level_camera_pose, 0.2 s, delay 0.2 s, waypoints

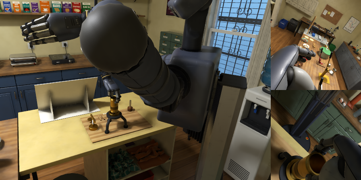R -109 548 1115, 0 100 0, 65 0 -76, 41, tips 15 19 124, 24 75 125, 6 75 125, -10 43 56, -22 42 51. L -271 80 622, -76 37 53, 60 9 79, 96, tips 15 12 123, 21 -106 124, 4 -106 125, -13 -107 122, -28 -104 102. Base. Camera 760, 2 39 92, 100 -4 0
R473637529500600500565500424041t500500500i500500500m500500500r500500500l500500500 L432520405424537553560509579096t500500500i500500500m500500500r500500500l500500500 B500500500

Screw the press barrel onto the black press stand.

R473638529500600500565500424027t502529492i499486498m501486495 L433520405
